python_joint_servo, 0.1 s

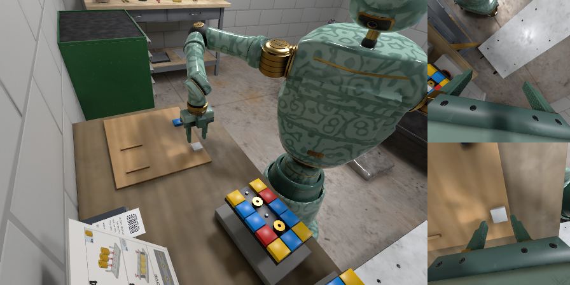R joints 91 103 -96 134 108 -92 10, 298 -429 68, 0 0 -100, -76 65 0, 49. L joints 104 58 -71 94 -145 145 159, 506 355 257, 0 0 -100, 0 100 0, 110. Torso joints 262. Base. Camera 882 -148 625, -70 -25 -67, -40 91 7
right.servo_j([1.591, 1.802, -1.676, 2.338, 1.890, -1.609, 0.172])
right.gripper.move(0.049)
left.servo_j([1.809, 1.017, -1.233, 1.647, -2.530, 2.539, 2.772])
left.gripper.move(0.110)
torso.move(0.262)
base.move(0.000, 0.000, 0.000)

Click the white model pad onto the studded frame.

right.servo_j([1.583, 1.796, -1.690, 2.335, 1.867, -1.588, 0.170])
